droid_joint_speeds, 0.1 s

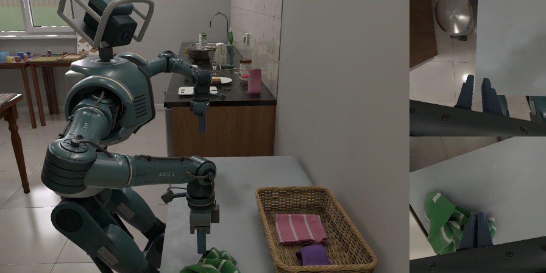R joints 71 89 -92 124 75 -75 -140, 314 -394 808, 1 -6 -100, 4 100 -6, 3. L joints 94 71 -99 134 88 -86 53, 321 258 891, 0 0 -100, -18 -98 0, 16. Torso joints 342. Base. Camera 318 -1151 1395, 1 93 -36, 100 -1 -1

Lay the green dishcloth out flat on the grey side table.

[0.00, 0.00, 0.00, 0.00, 0.00, 0.00, 0.00, 0.96, 0.00, 0.00, 0.00, 0.00, 0.00, 0.00, 0.00, 0.86, 0.000, 0.000, 0.000, 0.00]
